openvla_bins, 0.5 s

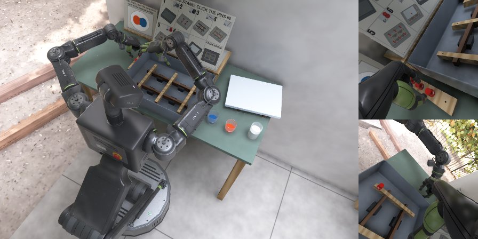R -126 -306 1378, -4 40 92, -91 -40 13, 96, tips 15 -33 110, 21 126 110, 4 126 112, -13 128 107, -30 122 87. L -259 -384 1581, -1 53 85, -89 38 -25, 16, tips 15 -25 124, 16 -68 125, 6 -44 75, -10 -40 66, -21 -39 60. Base. Camera 2002, 6 -55 -84

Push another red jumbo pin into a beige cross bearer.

122 164 176 150 105 85 255 128 128 128 128 128 128 128 128 128 128 128 128 128 128 128 128 129 130 128 128 127 42 128 128 128 128 128 128 128 128 128 128 128 128 128 128 128 128 128 128
